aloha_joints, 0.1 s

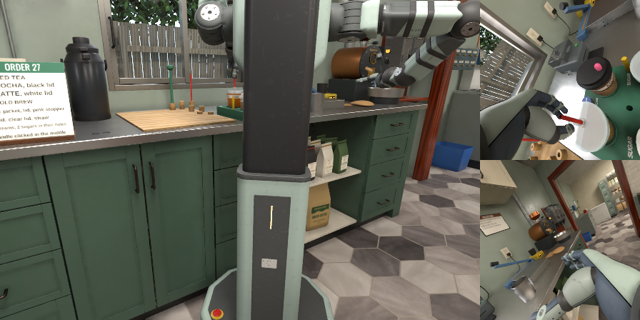R joints 80 108 50 131 -40 11 -33, 417 -378 1091, 76 63 -18, 64 -77 0, 81, tips 13 -16 101, 18 94 102, 3 95 103, -11 95 99. L joints 149 2 5 115 11 3 4, 532 207 1102, -1 3 -100, -99 -10 1, 18, tips 12 -24 104, 20 -55 105, 5 -54 105, -9 -34 55. Torso joints 839. Base. Camera -902 2 1131, 95 12 -30, 12 -99 1
[2.593, 0.042, 0.092, 2.007, 0.184, 0.044, 0.069, 0.22, 0.012, -0.024, 0.104, 0.020, -0.055, 0.105, 0.005, -0.054, 0.105, -0.009, -0.034, 0.055, 1.397, 1.886, 0.864, 2.279, -0.704, 0.192, -0.569, 1.00, 0.013, -0.016, 0.101, 0.018, 0.094, 0.102, 0.003, 0.095, 0.103, -0.011, 0.095, 0.099, 0.839, 0.000, 0.000, 0.000]

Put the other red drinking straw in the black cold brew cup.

[2.617, 0.043, 0.092, 2.009, 0.185, 0.022, 0.066, 0.22, 0.012, -0.025, 0.104, 0.020, -0.055, 0.105, 0.005, -0.055, 0.105, -0.009, -0.034, 0.055, 1.397, 1.887, 0.864, 2.280, -0.704, 0.191, -0.569, 1.00, 0.013, -0.015, 0.101, 0.018, 0.095, 0.101, 0.003, 0.095, 0.103, -0.011, 0.095, 0.099, 0.839, 0.000, 0.000, 0.000]
